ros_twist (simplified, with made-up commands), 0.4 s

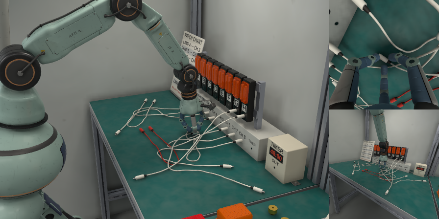R 583 47 27, 17 4 -98, -96 -20 -18, 24, tips 0 -20 147, 17 10 147, -17 10 146. Base. Camera 23 -1136 681, 32 86 -40, 94 -35 -2

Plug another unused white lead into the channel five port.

twist: {linear: {x: 0.000, y: 0.000, z: -0.018}, angular: {x: 0.00, y: 0.00, z: 0.00}}
gripper: {position: 0.025}
thumb: {thumb_x: 0.000, thumb_y: 0.000, thumb_z: 0.000}
index: {index_x: 0.000, index_y: 0.000, index_z: 0.000}
middle: {middle_x: 0.000, middle_y: 0.000, middle_z: 0.000}
cmd_vel: {linear: {x: 0.000, y: 0.000}, angular: {z: 0.000}}
